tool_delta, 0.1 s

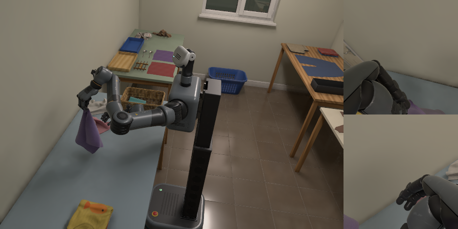R -332 1112 1471, -65 45 -60, -68 -1 73, 52, tips 17 12 124, 27 81 125, 6 81 124, -16 81 121. L -417 902 1324, -12 99 12, 70 -1 71, 0, tips 13 -39 123, 23 -42 122, 6 -52 126, -13 -47 121. Base. Camera 2098, 5 57 82, 100 -9 0

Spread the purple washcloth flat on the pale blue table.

R509507501493503503501t499500500i500500500r500500500 L505503500502499489501t507472487i499511494m500513493r499500500 B500500500
